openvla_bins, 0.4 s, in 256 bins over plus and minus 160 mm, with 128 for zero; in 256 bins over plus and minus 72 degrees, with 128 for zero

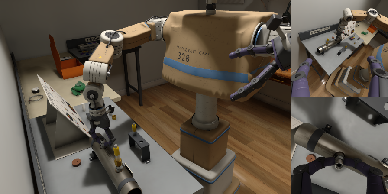R -166 190 901, 6 90 44, 84 19 -51, 13, tips 0 -16 130, 0 14 130. L 217 -56 550, -68 35 64, 22 -74 64, 126, tips 0 75 146, 0 -74 147. Base. Camera 660, -6 -90 -44

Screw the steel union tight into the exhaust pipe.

128 128 128 134 203 165 0 128 128 128 128 128 128 128 128 128 128 128 128 255 128 128 128 128 128 128 128 128 128
